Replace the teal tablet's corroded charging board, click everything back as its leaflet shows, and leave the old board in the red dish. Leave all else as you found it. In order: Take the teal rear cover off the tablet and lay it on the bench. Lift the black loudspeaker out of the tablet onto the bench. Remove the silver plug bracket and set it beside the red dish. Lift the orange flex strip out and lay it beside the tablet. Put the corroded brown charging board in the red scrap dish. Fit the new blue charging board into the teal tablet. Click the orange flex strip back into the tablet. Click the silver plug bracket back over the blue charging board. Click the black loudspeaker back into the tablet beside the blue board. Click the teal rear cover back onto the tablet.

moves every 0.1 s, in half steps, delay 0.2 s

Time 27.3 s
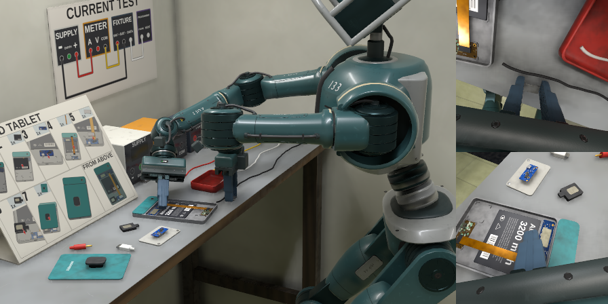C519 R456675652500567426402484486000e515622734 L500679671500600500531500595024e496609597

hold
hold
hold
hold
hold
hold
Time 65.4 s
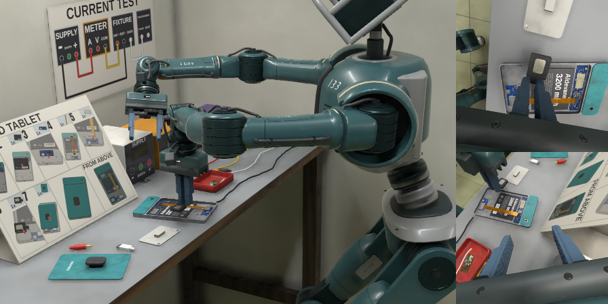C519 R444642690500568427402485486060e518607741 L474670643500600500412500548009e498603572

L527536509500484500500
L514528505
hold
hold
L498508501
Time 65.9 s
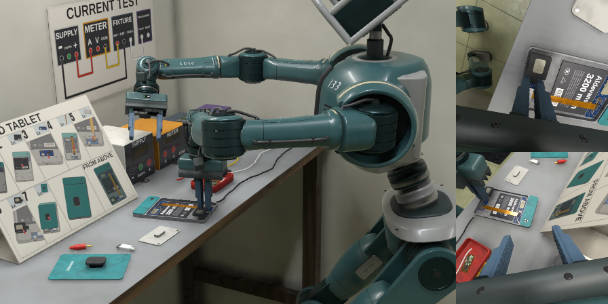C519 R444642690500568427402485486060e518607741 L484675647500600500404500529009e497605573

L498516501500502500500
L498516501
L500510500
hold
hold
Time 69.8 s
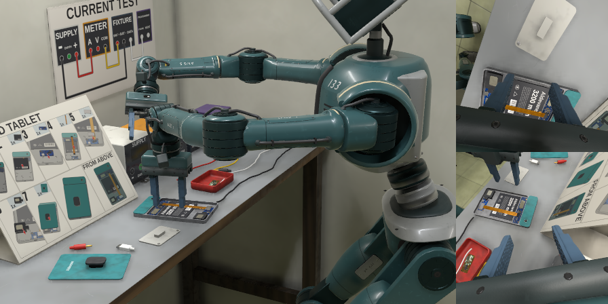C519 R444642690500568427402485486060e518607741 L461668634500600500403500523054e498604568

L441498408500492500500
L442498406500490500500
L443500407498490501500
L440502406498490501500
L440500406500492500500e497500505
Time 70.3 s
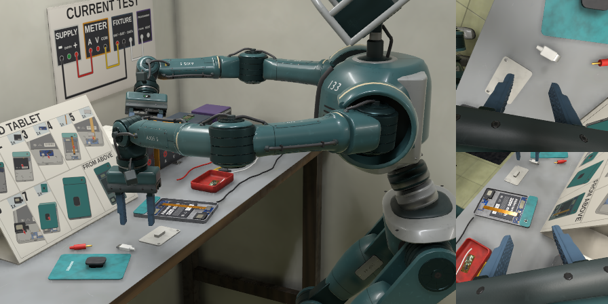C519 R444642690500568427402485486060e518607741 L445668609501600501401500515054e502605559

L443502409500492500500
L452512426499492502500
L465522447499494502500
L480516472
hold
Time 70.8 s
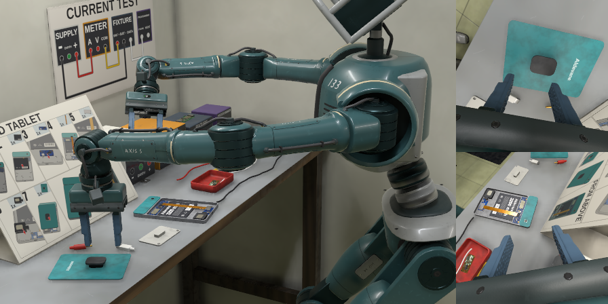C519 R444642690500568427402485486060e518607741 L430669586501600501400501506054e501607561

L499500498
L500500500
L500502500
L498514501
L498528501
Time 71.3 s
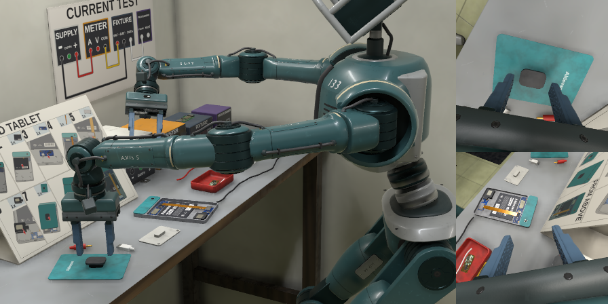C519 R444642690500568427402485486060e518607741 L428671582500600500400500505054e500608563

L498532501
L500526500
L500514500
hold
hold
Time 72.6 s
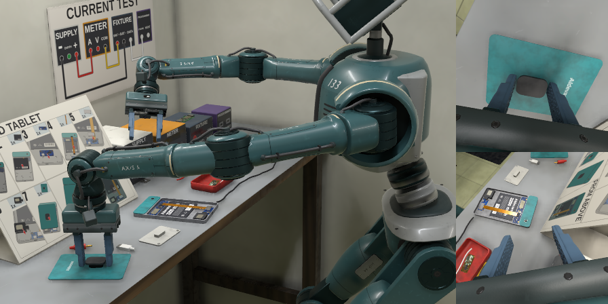C519 R444642690500568427402485486060e518607741 L427678582500600500400500506043e500612564

L500500500500500500490
L500500500500500500490
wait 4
L500472500
L504446507
L521448534500502500500
Re501500502 L541470564499506498500e510474475
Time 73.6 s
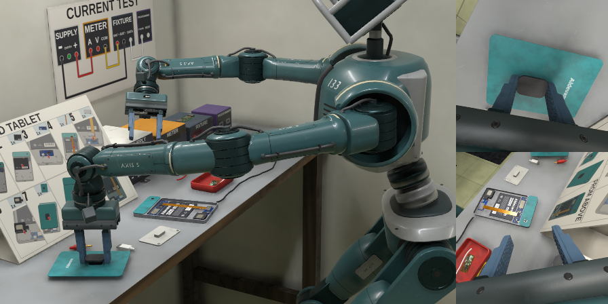C519 R444642690500568427402485486060e518607741 L427676582500600500400500506041e500611564

L552488581499508498500
L556496589502510499500
L559500590502510499500
L557498591500508500500e496490509
L557500593499508498500e494486518
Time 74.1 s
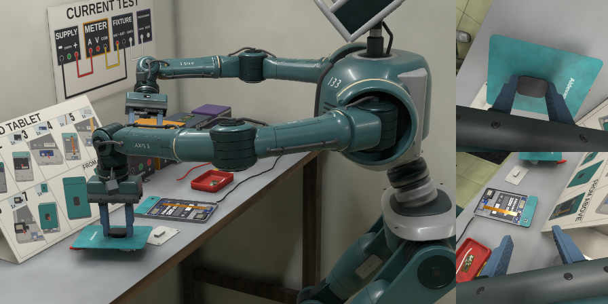C519 R444642691500568427402485486060e518607741 L438668598500600500401500511041e502606558

L557500591499510498500
L556498589502510499500
L559500590502510499500
L556502589500508500500
L557500593500508500500
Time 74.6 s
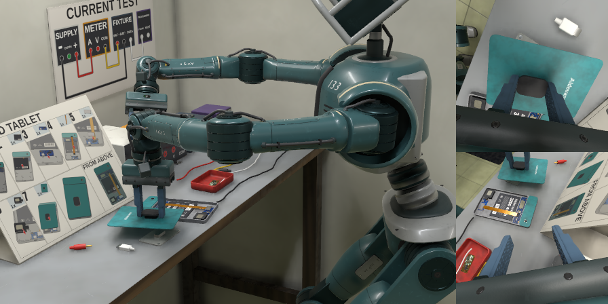C519 R444642690500568427402485486060e518607741 L455668624500600500402500520041e500604563

L557500591500510500500e488494549
L555502585500510500500e487496555
L542516567500506500500e491502546
L528528544502504499500
L514522521
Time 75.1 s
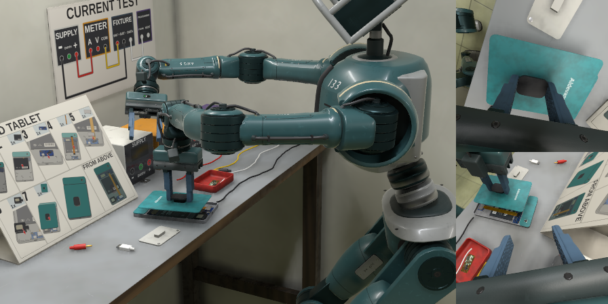C519 R444642690500568427402485486060e518607741 L470669647500600500404500528041e497603575

hold
hold
hold
L498510501
L498520501
L500524500
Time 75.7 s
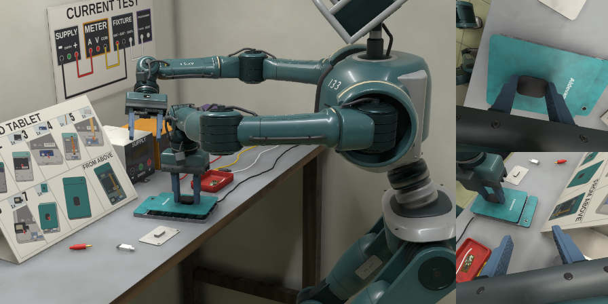C519 R444642690500568427402485486060e518607741 L473672651500600501404500529041e496605580

L500522500
L500524500
L500532500
L502532499
L502532499
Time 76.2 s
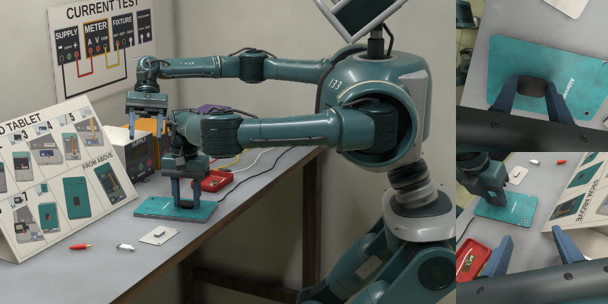C519 R444642690500568427402485486060e518607741 L473675651499600501404499529041e496607580

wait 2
L500522500
L500512500
L500502500
L500494500
L500492500
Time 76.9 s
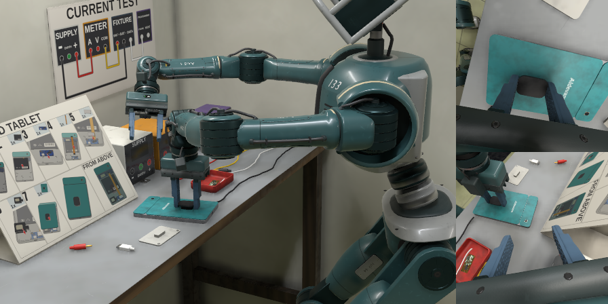C519 R444642690500568427402485486060e518607741 L473676651500600501404500529041e496607580

hold
hold
hold
L500502500
L500504500498500501513
L500504500
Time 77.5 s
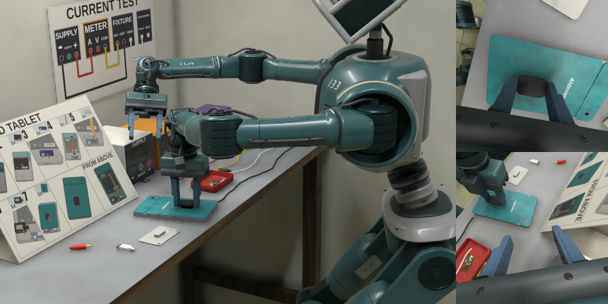C519 R444642690500568427402485486060e518607741 L473675651501600501404500529041e496607580

hold
hold
hold
hold
L502472499
L507444496500500500526
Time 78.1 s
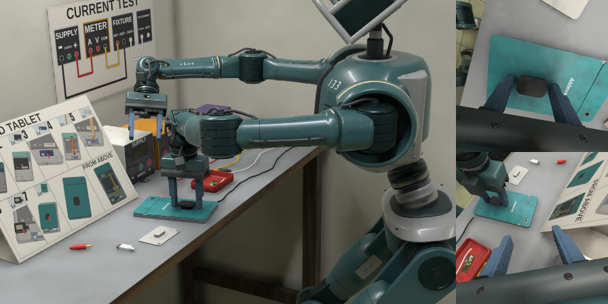C519 R444642690500568427402485486060e518607741 L473675651500600500404500529054e496607580

L519428485e506456476
L532432471
L544434462
L552440455
L556442452
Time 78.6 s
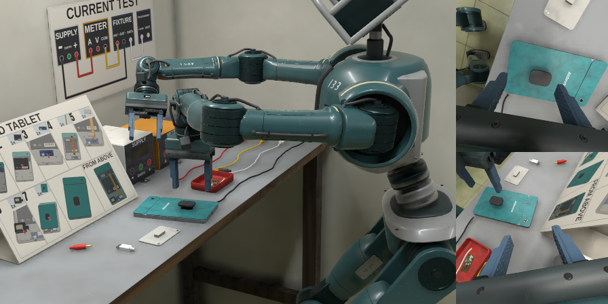C519 R444642690500568427402485486060e518607741 L478660647500600500404500529077e497600575

L552446455
L534466471
hold
L502500499
hold
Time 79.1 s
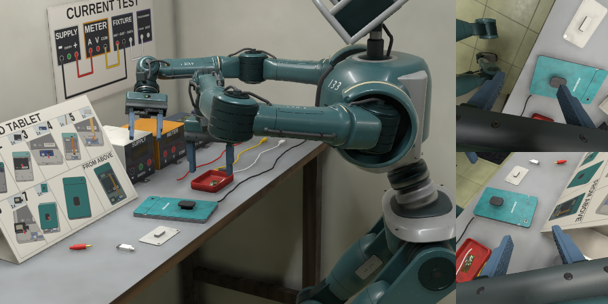C519 R444642690500568427402485486060e518607741 L489648637500600500404500529080e502593562

hold
hold
hold
hold
hold
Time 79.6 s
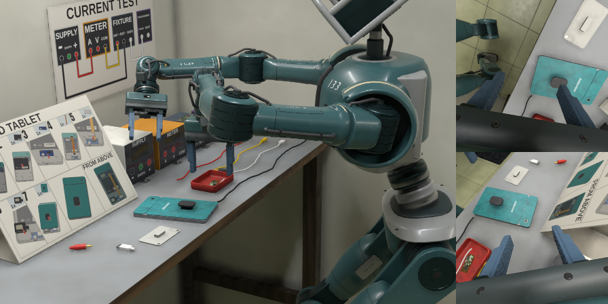C519 R444642690500568427402485486060e518607741 L489648637500600500404500529080e502593562

hold
hold
hold
hold
hold
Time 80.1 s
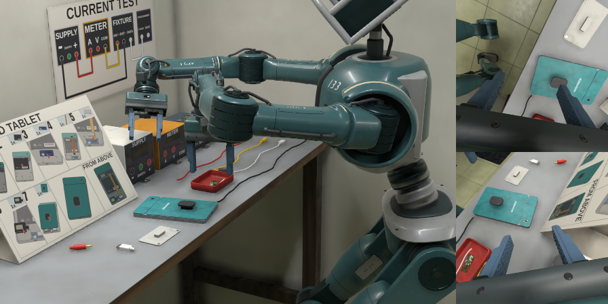C519 R444642690500568427402485486060e518607741 L489648637500600500404500529080e502593562

done
